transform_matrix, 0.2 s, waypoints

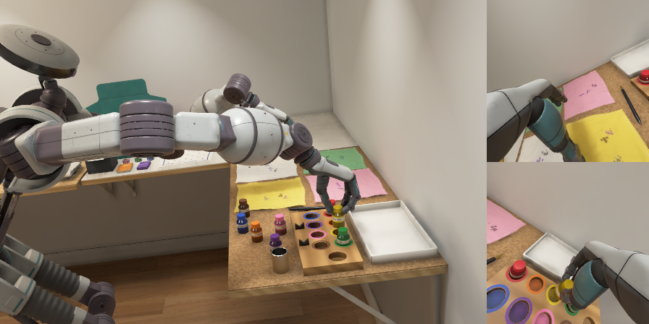R 903 -371 111, 0 1 -100, 98 -21 0, 18, tips 21 35 153, 30 73 155, 6 74 154. L 854 47 187, 0 0 -100, -100 0 0, 119, tips 22 14 152, 30 -130 154, 6 -130 154. Base. Camera 414 -1594 759, 17 92 -34, 97 -23 -13
right matrix: 0.211 0.977 -0.001 0.903 0.977 -0.211 0.007 -0.371 0.007 -0.002 -1.000 0.111; gripper: 0.018; thumb: 0.021 0.035 0.153; index: 0.030 0.073 0.155; middle: 0.006 0.074 0.154
left matrix: 0.000 -1.000 0.000 0.854 -1.000 0.000 0.000 0.047 0.000 0.000 -1.000 0.187; gripper: 0.119; thumb: 0.022 0.014 0.152; index: 0.030 -0.130 0.154; middle: 0.006 -0.130 0.154
base: 0.000 0.000 0.000

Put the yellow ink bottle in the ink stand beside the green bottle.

right matrix: 0.211 0.977 0.008 0.903 0.977 -0.211 0.009 -0.371 0.011 0.006 -1.000 0.100; gripper: 0.003; thumb: 0.024 0.049 0.150; index: 0.030 0.065 0.152; middle: 0.006 0.071 0.153
